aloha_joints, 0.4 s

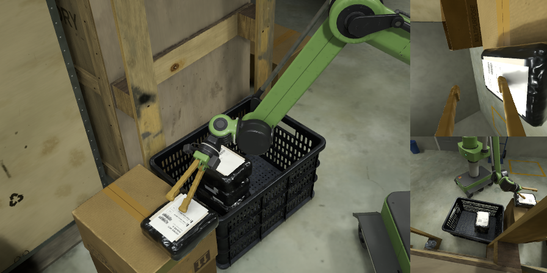R joints -77 63 151 63 68 10, 25 891 563, -73 55 -41, 33 -25 -91, 92. Torso joints 21. Camera -846 769 1614, 74 2 -68, -2 -100 -6
[-1.347, 1.106, 2.631, 1.101, 1.189, 0.180, 0.96, 0.021]

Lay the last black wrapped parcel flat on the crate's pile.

[-1.282, 1.085, 2.687, 1.118, 1.248, 0.148, 1.00, 0.020]
